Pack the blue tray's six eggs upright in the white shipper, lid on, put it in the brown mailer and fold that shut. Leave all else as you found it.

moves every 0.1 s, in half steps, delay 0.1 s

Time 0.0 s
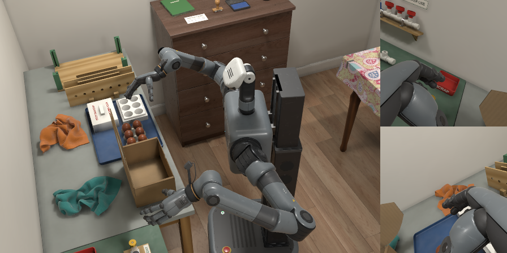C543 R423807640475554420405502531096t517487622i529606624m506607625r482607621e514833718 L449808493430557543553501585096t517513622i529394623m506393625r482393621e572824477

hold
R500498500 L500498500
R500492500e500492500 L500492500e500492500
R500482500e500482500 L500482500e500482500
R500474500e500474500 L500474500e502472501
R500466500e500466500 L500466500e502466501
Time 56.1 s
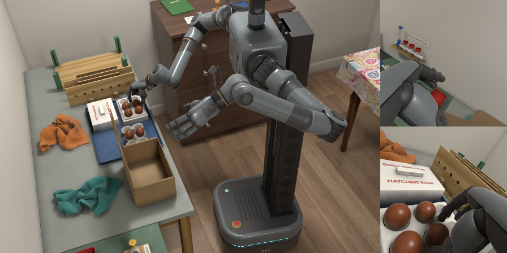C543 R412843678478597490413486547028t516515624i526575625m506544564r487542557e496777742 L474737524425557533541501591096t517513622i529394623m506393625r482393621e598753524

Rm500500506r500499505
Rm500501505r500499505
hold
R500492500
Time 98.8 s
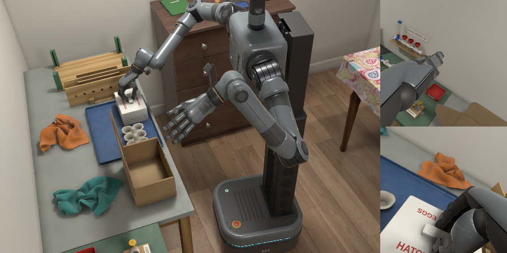C543 R405834673502598482403497474016t515527624i525559626m506561625r486543556e492762747 L470740532427558535540496591028t557397574i533357596m506347601r478356597e571781523

R499500502t501495500i501507500m500506500r500499502 L459536586512498489500e458460470
R499484502t501490499i501514499m500513499r500499505 L458536587512498489500e447452466
R499464502t501487500i502517499m500516500r500497507 L460536589512496489500e435446466
R500438500497504497500t501489500i501515499m500513500r500498507 L461536587512496489500e425442471
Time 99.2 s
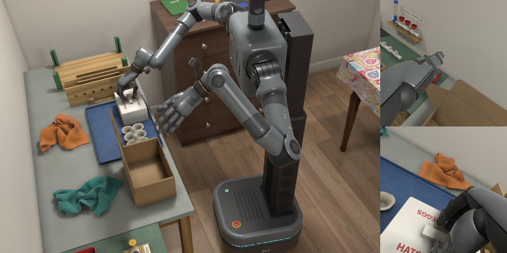C543 R405832674502598482403497474032t516521624i525569625m506570624r487542560e492761747 L461748552431561539537484591028t557397574i533357596m506347601r478356597e562773516

R499424502495508493500t500495500i501508500r500499505 L461534587512498489500e415444481
R498444506491516489500r500500503 L459536586512498489500e403456492
R496470507489526485500r500500502 L458536587512498489500e390478507
R498488509486530483500 L457536589512498489500e388486518
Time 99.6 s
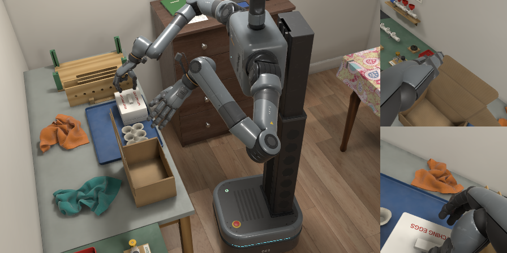C543 R404819674506597477401502484050t517513624i527580625m506580624r487540566e492754749 L452757571435563542533474591028t557397574i533357596m506347601r478356597e543761511

R496492507486528483500 L457536589512498489500e393486528
R498496509486528483500 L458536587512498489500e402480533
R499494507486528483500 L460536589512498489500e406478541
R499494510486530483500 L461536587512498489500e412498552
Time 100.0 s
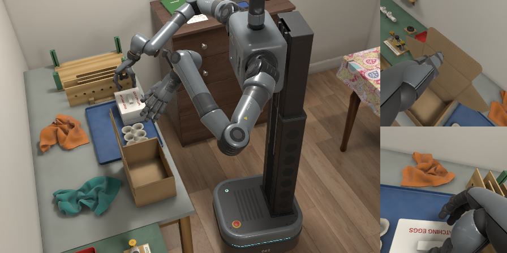C543 R404817675512593464401515505050t516513624i527580625m506580624r487540567e492753749 L442765591439564546528463588028t557397574i533357596m506347601r478356597e518757517

R499494510486530483500 L461538587512498489500e420506558
R498494509486528483500 L460538589512498489500e427500559
R498494509486528483500 L460536589513498490500
R499496507484528484500 L458536587513498490500
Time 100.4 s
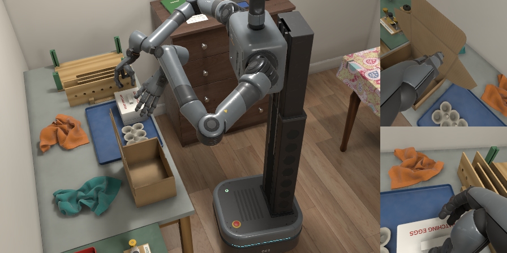C543 R404816677514586451408529525050t516513624i527580625m506580624r487540567e492753749 L433773611443565551523453585028t557397574i533357596m506347601r478356597e500757530

R501496508486528483500 L459536586512498489500
R501494508486528483500 L461536587511498491500
R499492507486530483500 L458536587512496492500
R501494508486530483500 L458536587513496490500
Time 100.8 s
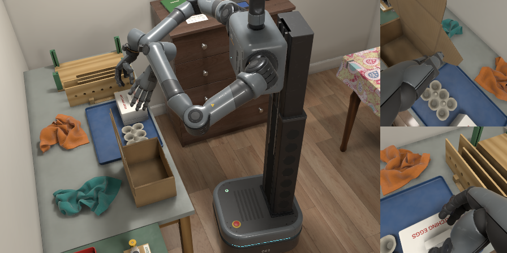C543 R404814678513578439420545540050t516513624i527580625m506580624r487540567e492753750 L424781631447564555517444581028t557397574i533357596m506347601r478356597e488760546

R501496508486528483500 L459536586512498489500e474518580
R501494508486528483500 L459536586512498489500e479514581
R501494508486528483500 L459538586513498490500e483510582
R502496507487528484500 L459544583513498490500e486498577
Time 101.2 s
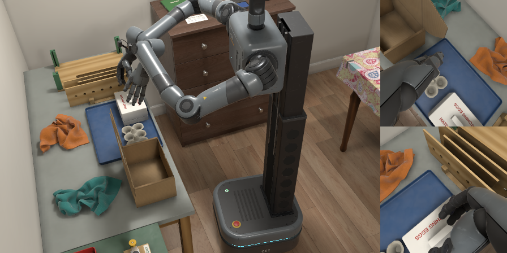C543 R403813680508569428437559550050t516513624i527580625m506580624r487540567e493753750 L415790650451564560510436576028t557397574i533357596m506347601r478356597e482763564

R501496506487524487500 L464552577512498492500e485478565
R499496504491518489500 L475566552508498494500e493488546
R500498503494512492500 L484574526505498497500e503510528
R501498498498506496500 L494562508
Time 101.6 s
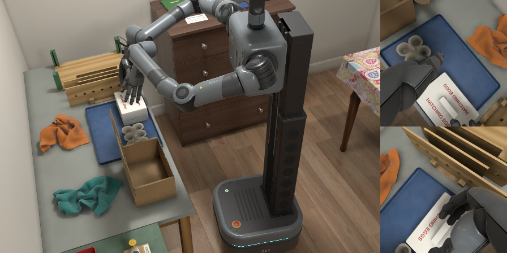C543 R403812681501562422452569554050t516513624i527580625m506580624r487540567e493752750 L409803665454563563505431572028t557397574i533357596m506347601r478356597e479761579

R501498498 L498542499
L501522496
L501506498
hold
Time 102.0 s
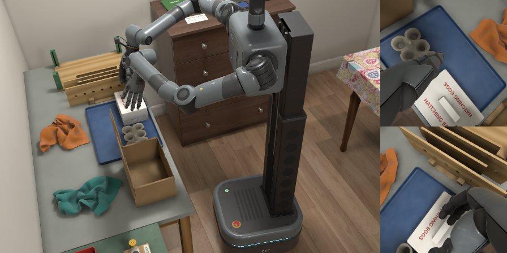C543 R403812681501562422454570555050t516513624i527580625m506580624r487540567e493752750 L408811665454562564505430571028t557397574i533357596m506347601r478356597e480764581

hold
Rt505502501i500504500m500501500
Rt530517499i502519498m500513502r500500507
Rt550540486i504541489m500538499r500509533
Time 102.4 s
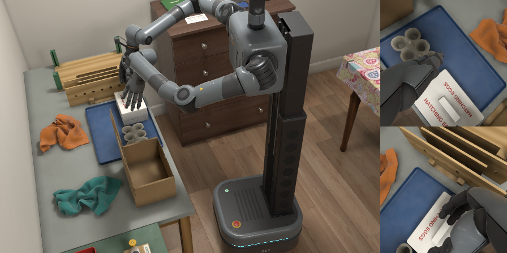C543 R403812681501562422454570555050t519514624i527582625m506580625r487540567e493752750 L408811665454562564505430571028t557397574i533357596m506347601r478356597e480764581

Rt550560469i505549480m500558488r497549552
Rt521569456i504539478m500556478r492592532
Rt491555462m500536478r492592501
Rt485531478i501509492
